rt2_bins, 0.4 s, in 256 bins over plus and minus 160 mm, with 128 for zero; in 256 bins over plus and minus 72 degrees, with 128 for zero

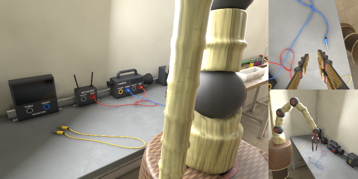R 448 -273 115, 5 12 -99, -95 32 -1, 30. Base. Camera -198 391 529, 76 -52 -39, -55 -83 2

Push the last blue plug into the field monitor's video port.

0 77 114 102 131 127 152 197 128 128 128
